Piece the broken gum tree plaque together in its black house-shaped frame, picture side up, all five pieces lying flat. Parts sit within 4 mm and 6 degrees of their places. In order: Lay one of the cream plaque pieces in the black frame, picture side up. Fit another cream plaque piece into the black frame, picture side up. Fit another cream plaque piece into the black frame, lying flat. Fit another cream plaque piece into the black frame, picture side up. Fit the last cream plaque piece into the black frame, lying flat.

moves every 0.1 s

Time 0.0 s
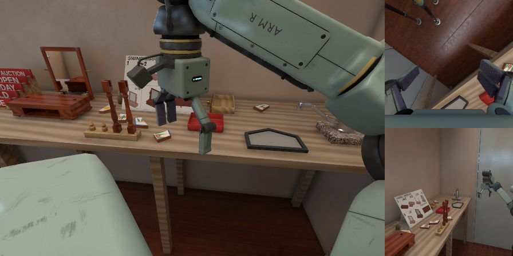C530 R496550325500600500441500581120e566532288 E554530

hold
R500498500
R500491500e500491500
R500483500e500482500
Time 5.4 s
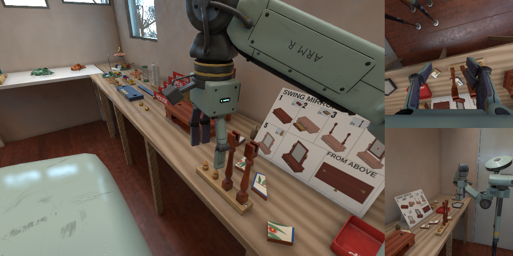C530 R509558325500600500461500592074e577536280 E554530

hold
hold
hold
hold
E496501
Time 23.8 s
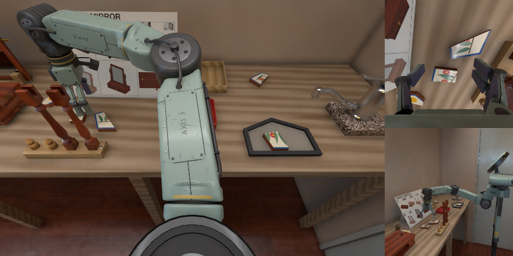C549 R408604367500600500526499403102e493550332 E500549

R459500500501511500500
R470500500501508500500
R485500501
R495500501500501501500
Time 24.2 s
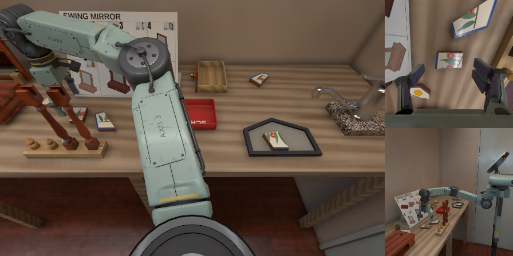C549 R397604366501600500517500401102e479551329 E500549

hold
hold
R500507499
R501514499
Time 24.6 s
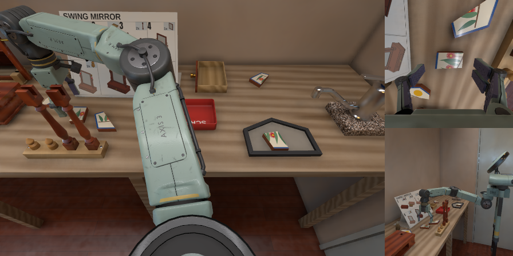C549 R397605366500600500517500401102e479552330 E500549

R502519500500501500500
R501520500
R500517500
R500513499500500500460
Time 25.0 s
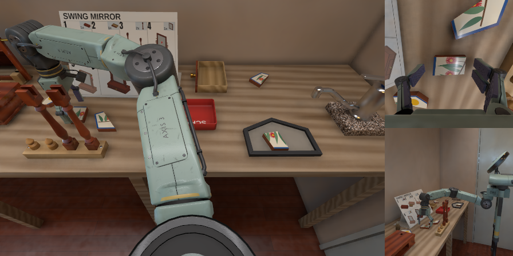C549 R397613366500600500516500401102e481555331 E500549

R500509500500500500460
R500505500500500500460
R500501500500500500460
R500500500500500500460
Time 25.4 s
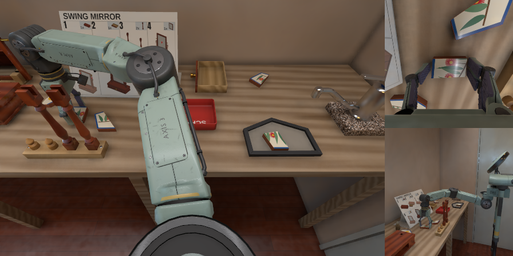C549 R397615366500600500516500401077e481556331 E500549

R500500500500500500460
R500500500500500500460
R500500500500500500490
R500500500500500500490
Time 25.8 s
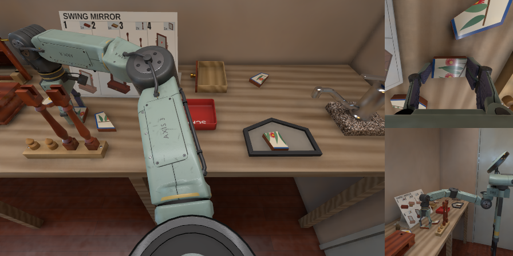C549 R397615366500600500516500401075e481556331 E500549

R500500500500500500490
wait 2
R500488500500498500500
R501476500500495500500
R506469499500492500500
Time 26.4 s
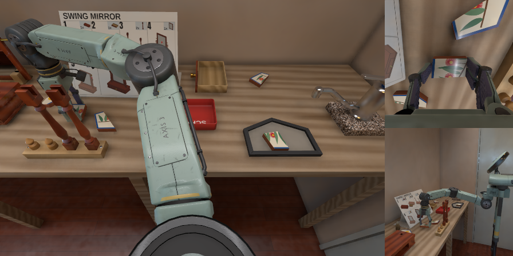C549 R398610366500600500519500402074e481554331 E500549

R513470497500489500500
R523475496500486500500
R532483495500485500500
R541492493500484500500
